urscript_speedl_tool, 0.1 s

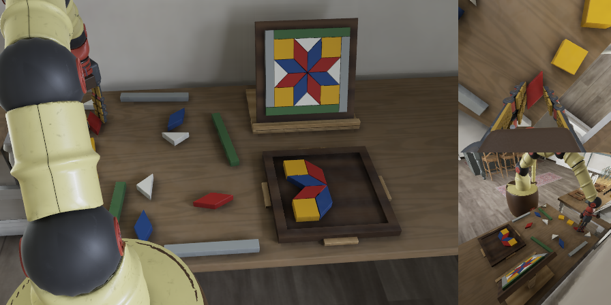R -402 838 1014, 0 100 -1, -71 -1 -71, 38. Base. Camera 870, 0 70 72, 100 0 0

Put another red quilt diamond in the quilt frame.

speedl(in_tool([-0.004, -0.003, -0.004, 0.00, -0.04, 0.00]), a=5)
rq_move(194)
set_base([0.000, 0.000, 0.00])
